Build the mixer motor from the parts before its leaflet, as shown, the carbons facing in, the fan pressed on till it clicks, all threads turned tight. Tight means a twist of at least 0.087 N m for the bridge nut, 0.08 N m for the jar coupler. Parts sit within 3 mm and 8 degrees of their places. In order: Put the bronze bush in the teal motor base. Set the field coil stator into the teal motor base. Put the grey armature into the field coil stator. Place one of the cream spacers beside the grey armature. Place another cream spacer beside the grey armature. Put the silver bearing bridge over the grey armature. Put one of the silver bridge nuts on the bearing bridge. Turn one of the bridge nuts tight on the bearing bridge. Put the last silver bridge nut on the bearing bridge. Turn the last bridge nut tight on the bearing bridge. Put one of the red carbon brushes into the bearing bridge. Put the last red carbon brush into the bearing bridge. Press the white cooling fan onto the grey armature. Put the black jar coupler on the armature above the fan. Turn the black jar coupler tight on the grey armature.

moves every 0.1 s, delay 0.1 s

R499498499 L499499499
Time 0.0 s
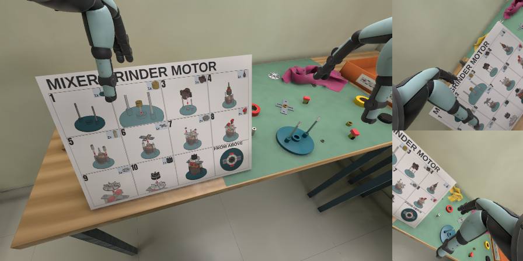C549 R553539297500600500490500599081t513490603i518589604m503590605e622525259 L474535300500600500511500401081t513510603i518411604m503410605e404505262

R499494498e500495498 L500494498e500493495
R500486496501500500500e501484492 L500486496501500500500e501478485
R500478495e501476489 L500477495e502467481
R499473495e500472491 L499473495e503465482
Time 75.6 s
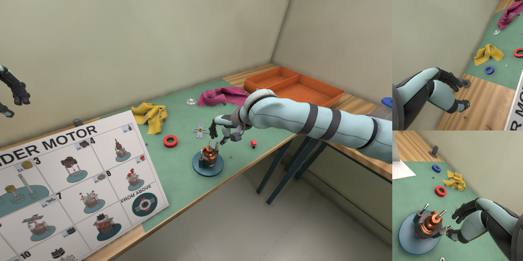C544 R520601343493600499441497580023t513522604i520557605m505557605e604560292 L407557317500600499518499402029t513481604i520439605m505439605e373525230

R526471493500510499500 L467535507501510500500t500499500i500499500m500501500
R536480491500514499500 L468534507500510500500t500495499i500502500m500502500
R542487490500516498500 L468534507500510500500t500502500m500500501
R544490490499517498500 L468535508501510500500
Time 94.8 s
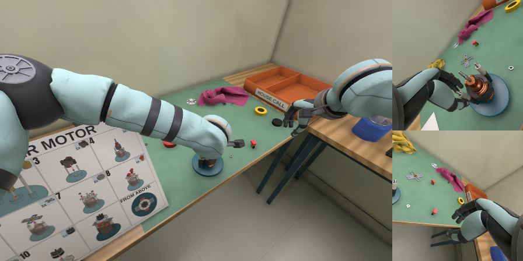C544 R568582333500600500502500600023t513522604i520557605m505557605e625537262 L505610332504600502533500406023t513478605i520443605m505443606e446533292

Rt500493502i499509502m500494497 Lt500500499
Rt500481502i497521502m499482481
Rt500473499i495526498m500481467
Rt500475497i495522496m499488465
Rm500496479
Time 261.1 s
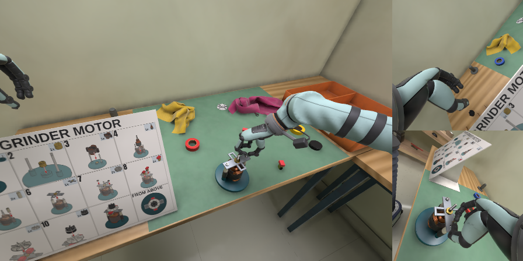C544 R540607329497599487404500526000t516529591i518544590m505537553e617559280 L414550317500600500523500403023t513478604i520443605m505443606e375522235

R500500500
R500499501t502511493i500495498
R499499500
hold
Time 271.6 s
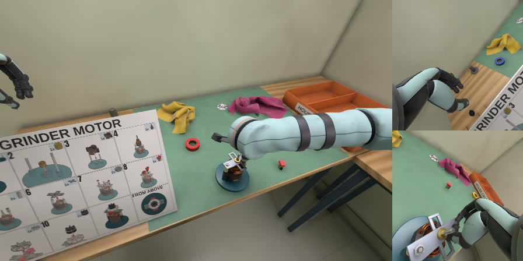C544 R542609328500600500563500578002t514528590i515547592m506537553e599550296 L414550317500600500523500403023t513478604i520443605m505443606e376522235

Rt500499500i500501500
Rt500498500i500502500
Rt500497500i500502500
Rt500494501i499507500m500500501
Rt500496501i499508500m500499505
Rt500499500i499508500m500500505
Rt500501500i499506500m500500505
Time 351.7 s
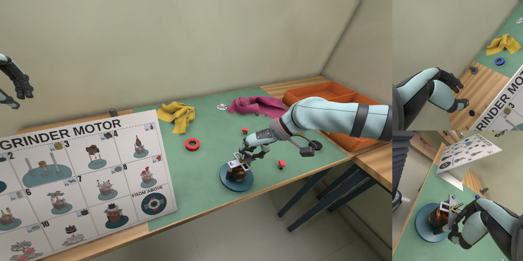C544 R544609329500600500402500517001t515528590i516546591m506537559e617544278 L414550317500600500523500403023t513478604i520443605m505443606e375522235

R500501499m500500497
hold
R500500498500503500500
R501500499500515500500m500500498
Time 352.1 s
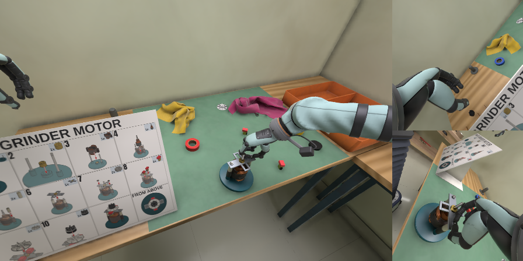C544 R544609329500600500402500518001t515528590i519546591m506537555e618543278 L414550317500600500523500403023t513478604i520443605m505443606e375522235

R502501499500527499500
R502501498500535499500
R502501498500539500500m500501499
R502501498500541500500
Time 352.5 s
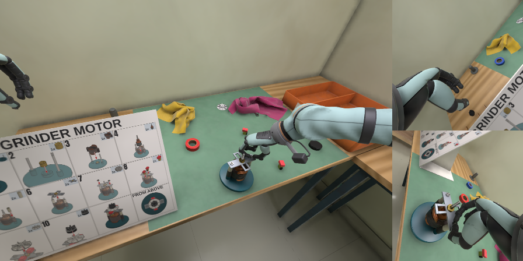C544 R545609329501600500414501551001t514528589i519546592m506537554e619539276 L414550317500600500523500403023t513478604i520443605m505443606e376522235

R502500498501543500500
R501500498501545500500
R501500498501546501500
R501500498501546500500
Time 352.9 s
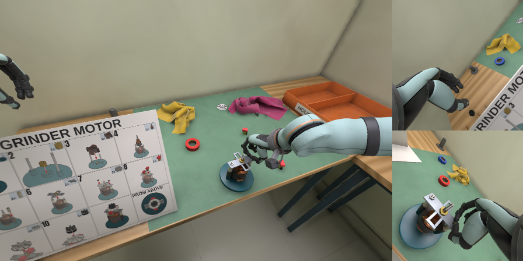C544 R545609329501600499463501593001t514528589i519546592m506538553e617539277 L414550317500600500523500403023t513478604i520443605m505443606e376522235

R501500498501545499500
R500500498501543499500t502507498
R500500498501541500500
R500500498500537500500e465489523
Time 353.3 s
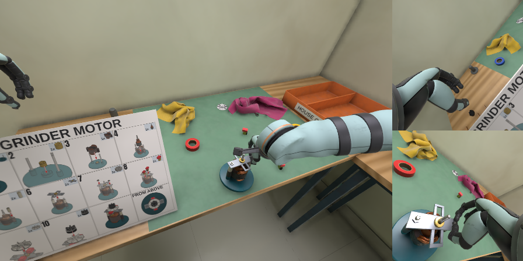C544 R546609328500600500530500595001t515528589i519546592m506538553e607539288 L414550317500600500523500403023t513478604i520443605m505443606e376522235

R500500498500532499500
R500500498500519499500
R500500499500506499500
hold
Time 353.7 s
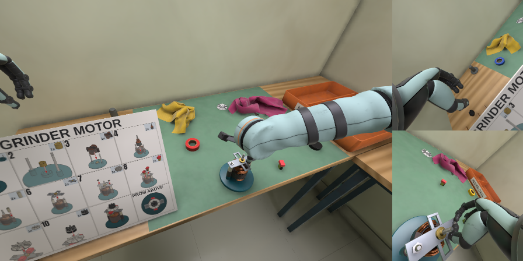C544 R546609328499600500569500573001t515528589i519546592m506538553e596534295 L414550317500600500523500403023t513478604i520443605m505443606e376522235

hold
R500500499
Rt502505498i498493496
R500499499t501502500i499498499
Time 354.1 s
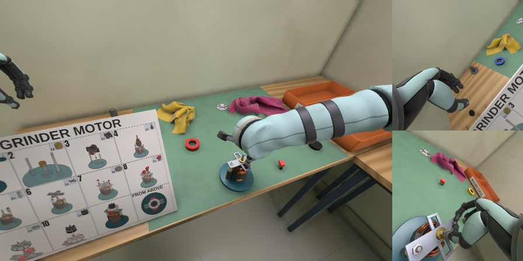C544 R546609328500600500569500572001t515528590i519546592m506538553e596534295 L414550317500600500523500403023t513478604i520443605m505443606e376522235

Rt500499500i501500500
Rt500499500i502501500
Rt500497500i501502500
Rt500497500i501503500
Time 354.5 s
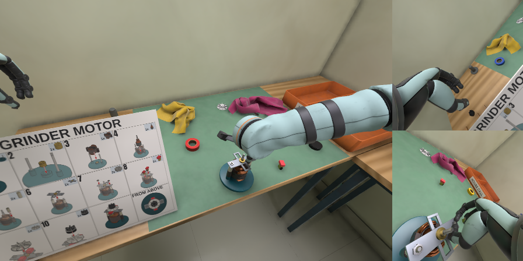C544 R546609327500600500569500572002t515527590i519547592m506538553e595534295 L414550317500600500523500403023t513478604i520443605m505443606e376522235

Rt499494500i500509500m500499503
Rt499497501i497509500m500499506
Rt499499501i495508500m500499506
Ri495505499m499500505
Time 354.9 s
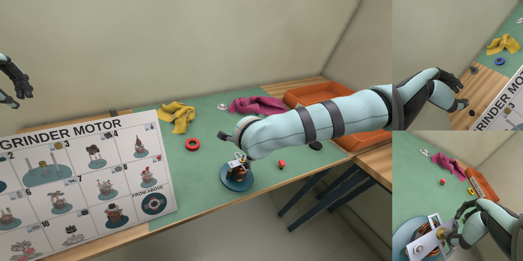C544 R546609327500600500569500572010t514523590i518554592m506537556e596534295 L414550317500600500523500403023t513478604i520443605m505443606e376522235

Rt500501500i497501499m499500504
R501498499i499498500
R501497499i500497500
hold
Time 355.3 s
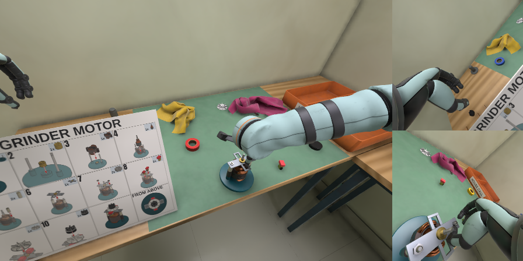C544 R546609327500600500569500572011t514524590i514558591m505536562e596534295 L414550317500600500523500403023t513478604i520443605m505443606e376522235

R500498499500498500500
R500498499500485500500i500499500
R500498500500469500500
R501498500500460501500
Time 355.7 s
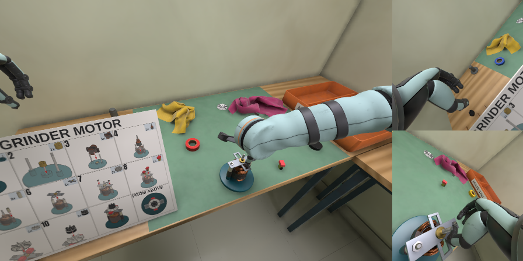C544 R546609327500600500561500579010t514524590i514556591m505536562e598535294 L414550317500600500523500403023t513478604i520443605m505443606e376522235

R501499500500455501500
R501499500500451501500
R500498500500448501500
R499498500500449501500
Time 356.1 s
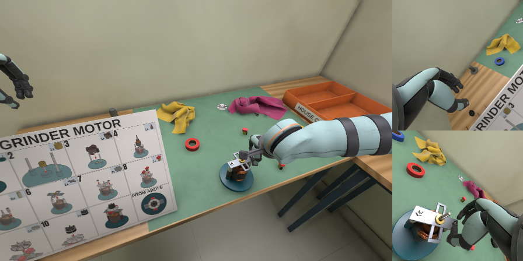C544 R545609328501600499489501599009t514524590i514555591m505536562e616540279 L414550317500600500523500403023t513478604i520443605m505443606e375522235

R499499500500450501500e511495483
R499499500500453501500
R499497501501456502500
R499497501501459502500e500512505
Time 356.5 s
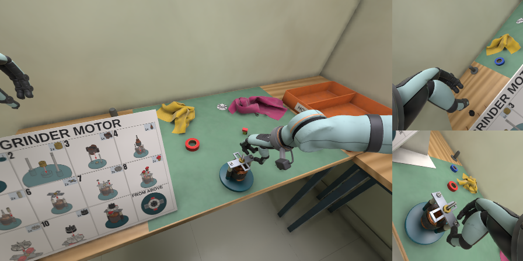C544 R545609328502600499430502572009t514524590i514555591m505536562e619539275 L414550317500600500523500403023t513478604i520443605m505443606e375522235

R499498500500462502500
R499499499500473502500
hold
R499498498500498500500
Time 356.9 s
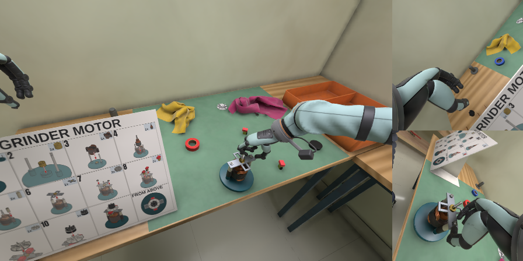C544 R545608328500600500403500526009t514524590i514555591m505536562e619544276 L414550317500600500523500403023t513478604i520443605m505443606e375522235

R499498498
R500499499i500499500
Rt501504500i501495500
hold
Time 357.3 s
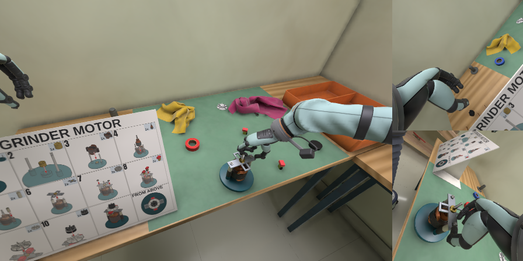C544 R545608328500600500403500524009t514524590i514555592m505536562e619544277 L414550317500600500523500403023t513478604i520443605m505443606e375522235

R500500499t500504500i500495500
Ri500495500
Ri501495500
R500498499t500496500i501495500
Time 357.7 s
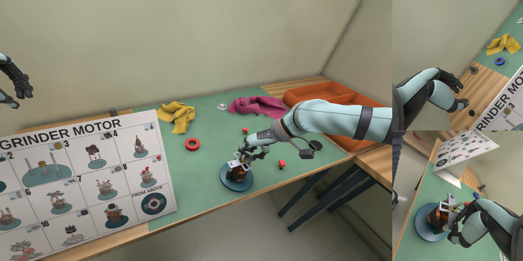C544 R545609328500600500403500524002t515528590i515549592m505536562e619544277 L414550317500600500523500403023t513478604i520443605m505443606e375522235

Ri501495500
Rt500501499i500498498
Rt501506498i501496497m500500498
Rt501509496i501494495m500500497
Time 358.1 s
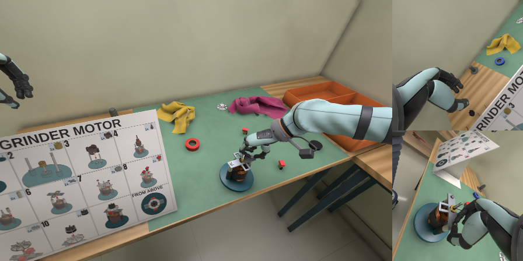C544 R544609328500600500403500524002t515526590i516546592m505536562e619544277 L414550317500600500523500403023t513478604i520443605m505443606e376522235

Rt501507497
Rt501508497i501493496m500500497
R501500499
Rm500500497
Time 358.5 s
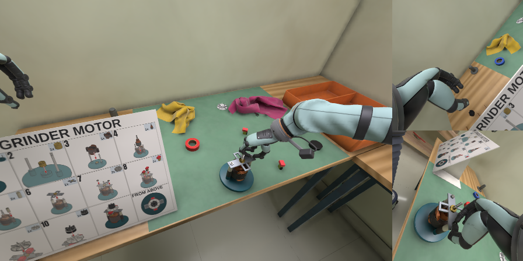C544 R545609328500600500403500524001t515528590i516547592m505536558e619544277 L414550317500600500523500403023t513478604i520443605m505443606e376522235

R500501499
hold
Rm501500498
hold
R501501499500511500500
R501501499500527499500m500501498
